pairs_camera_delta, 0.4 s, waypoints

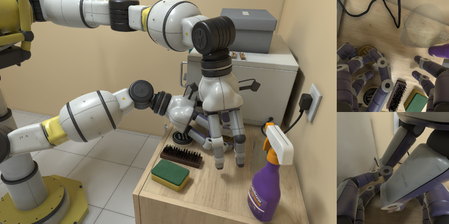R 219 64 798, 93 36 1, -19 49 -85, 37, tips 29 -34 231, 29 29 230, -29 47 234, -29 -47 234. L 176 104 724, 18 90 41, -3 42 -91, 138, tips 29 83 234, 29 -81 233, -29 -82 234, -29 82 235. Camera 501, 1 -86 -51

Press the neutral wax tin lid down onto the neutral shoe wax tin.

R: position x=+0 y=-1 z=-1 rotation rx=-0.1 ry=-0.1 rz=+0.1 grip=+3 thumb thumb_x=+0 thumb_y=-1 thumb_z=+0 index index_x=+0 index_y=+3 index_z=+0 middle middle_x=+0 middle_y=-16 middle_z=-4 ring ring_x=+0 ring_y=+16 ring_z=-4 | L: position x=+0 y=+21 z=+10 rotation rx=-2.3 ry=-0.4 rz=+1.1 grip=+4 thumb thumb_x=+0 thumb_y=+0 thumb_z=+0 index index_x=+0 index_y=-4 index_z=+3 middle middle_x=+0 middle_y=+0 middle_z=+0 ring ring_x=+0 ring_y=+0 ring_z=+0
